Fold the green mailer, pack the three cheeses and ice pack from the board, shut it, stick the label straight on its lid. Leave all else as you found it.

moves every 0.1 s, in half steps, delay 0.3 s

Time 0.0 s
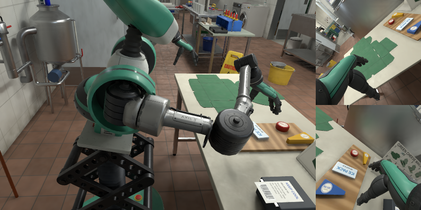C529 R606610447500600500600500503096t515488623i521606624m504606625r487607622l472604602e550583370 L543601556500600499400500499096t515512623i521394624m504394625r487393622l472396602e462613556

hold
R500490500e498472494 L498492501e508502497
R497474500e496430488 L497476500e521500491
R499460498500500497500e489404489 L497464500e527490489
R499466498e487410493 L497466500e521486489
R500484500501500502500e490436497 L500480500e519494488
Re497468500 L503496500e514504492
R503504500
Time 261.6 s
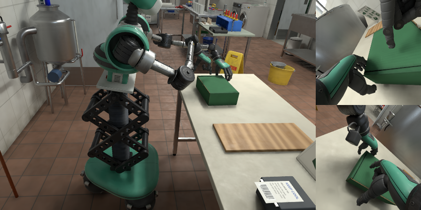C529 R574624584492600499599508511072t515487623i516606623m506543574r490540566l479539560e533601503 L613641599512598483446521582060t515491624i521416625m504416625r488415621l473413609e517593650

R501450413506494478500t499513500i499487500e506484400 L511418504500496500500
R501456406504492476500t500513500i500487500e492494395 L507436502501500502500t500494500i500505500m500505500r500505500l500506500
R501468403503492475500t500513500i500487500 L500460500504506502500t500489500i500511500m500510500r500511500l500512500
R501478400505494474500t500512500i500488500 L495478496507514502500t500488500i500512500m500512500r500512500l500513500
R502484395506494472500t500511500i500490500 L491484492510522503500t500489500i500512500m500512500r500512500l500506500
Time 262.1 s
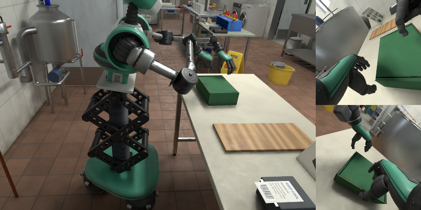C529 R575614567510599503598490515042t515505624i515581625m506543574r490540566l479539560e534599482 L616624600512598483444521580058t515490624i521417625m504417625r488416621l473415609e518586652

R502488388505492471500t500510500i500495500e430494367 L489488489511530504500t500492500i500505500m500505500r500505500l500505500
R502490385504492469500t500509500i500496500e412482363 L486488485514534505500t500498500i500504500m500504500r500504500
R502492388507492470500t500501500i500496500e397470370 L486490485514536505500t500498500l500503500
R503492392505492471500t501513497i502482495m500501498r500500498l500501498e388458381 L485490487514538505500t501494498i500504499m500503499
R501494400505494474500t500503500i500499500m500501500r500500499l501500500e389446401 L485492487514536505500t500499500i500501500m500501500
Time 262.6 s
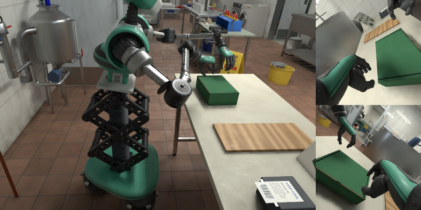C529 R577610539535593509591464520019t515522624i515568625m506543574r490540566l479539560e519598449 L613620598506599490462512592029t515475624i521431625m504431625r488431621l473429609e524583647

R502494410504494476500i499503500e396440424 L489492489512530506500t501495499i500503500m500501500
R502496433504496482500t501511498i501493498m500500499r500500499l500500499e421444447 L491494492509522505500t501488497i500506498m500503499
R500500464501498492500t500500501i499504501m500500501r500500501l499500500e460468475 Lt500501500i500499500m500499500
R501498492t500498501l500500501 Lt499505502i500496501
R500500503500500500500l500500501 L500500503500500500500t499508502
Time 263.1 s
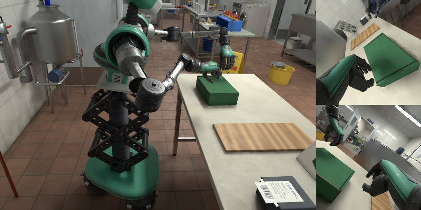C529 R578608516554583516579444523008t515529624i516561624m506544573r490540565l479539559e493585426 L610618595500600499489501599018t516468623i521437625m504434625r488432621l473430609e530579638

hold
Ri500501500
B500498500
B501493498
B501486496
